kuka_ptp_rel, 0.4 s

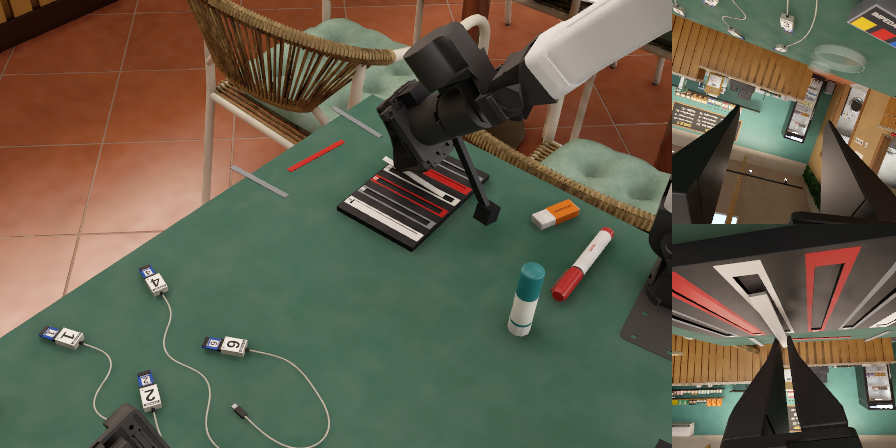R joints 6 -1 140 -6 103 4, 430 -300 27, 73 -16 -67, 12 99 -11, 7. L joints -11 -40 151 7 71 -1, 354 303 129, 89 -16 -43, 11 98 -14, 75. Camera 53 431 701, 40 -60 -69, -83 -55 0

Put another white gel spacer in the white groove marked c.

R: PTP_REL {A1 0.11, A2 -2.11, A3 3.06, A4 -1.55, A5 -0.87, A6 0.65}
R: GRIP(6.1)
